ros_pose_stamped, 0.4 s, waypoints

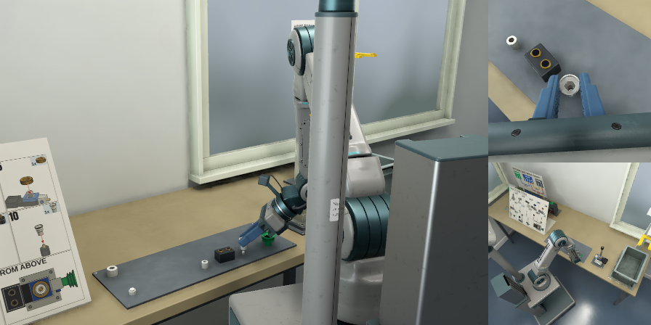R 471 86 43, 31 66 -68, 91 -42 0, 22. Base. Camera -665 463 610, 91 -30 -29, -31 -95 1
pose: {position: {x: 0.4714, y: 0.0860, z: 0.0429}, orientation: {x: -0.772, y: -0.495, z: -0.337, w: 0.213}}
gripper: {position: 0.0223}
base: {forward: 0.0000, left: 0.0000, turn_left: 0.000}

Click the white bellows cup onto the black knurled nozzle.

pose: {position: {x: 0.4978, y: 0.0070, z: 0.1692}, orientation: {x: -0.864, y: -0.358, z: -0.326, w: 0.140}}
gripper: {position: 0.0002}
base: {forward: -0.0001, left: 0.0000, turn_left: 0.000}
